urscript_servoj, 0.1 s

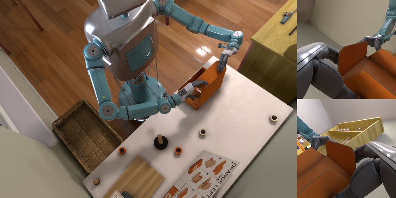R joints 73 34 -84 91 28 15 28, 559 36 1012, 44 72 -53, 5 58 82, 85, tips 14 -3 124, 21 96 125, 4 97 125. L joints 42 31 -8 71 123 -76 -90, 569 211 1011, 37 -77 -53, 2 57 -82, 85, tips 14 4 125, 21 -97 126, 4 -97 125. Torso joints 293. Base. Camera 796 -459 2021, -37 24 -90, 72 69 -11
servoj([1.2724, 0.5995, -1.4689, 1.5949, 0.4916, 0.2667, 0.4848]) # right
rq_move(30) # right
set_thumb([0.014, -0.003, 0.124]) # right
set_index([0.021, 0.096, 0.125]) # right
set_middle([0.004, 0.097, 0.125]) # right
servoj([0.7323, 0.5479, -0.1476, 1.2323, 2.1395, -1.3278, -1.5758]) # left
rq_move(28) # left
set_thumb([0.014, 0.004, 0.125]) # left
set_index([0.021, -0.097, 0.126]) # left
set_middle([0.004, -0.097, 0.125]) # left
set_torso([0.293])
set_base([0.000, 0.000, 0.0000])

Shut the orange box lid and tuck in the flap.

servoj([1.2275, 0.6024, -1.4659, 1.5944, 0.4577, 0.3197, 0.4375]) # right
set_thumb([0.015, -0.003, 0.124]) # right
set_index([0.021, 0.097, 0.126]) # right
servoj([0.6909, 0.5567, -0.1501, 1.2384, 2.1806, -1.3515, -1.6574]) # left
rq_move(29) # left
set_thumb([0.015, 0.004, 0.125]) # left
set_index([0.021, -0.096, 0.126]) # left
set_base([0.000, 0.000, -0.0001])
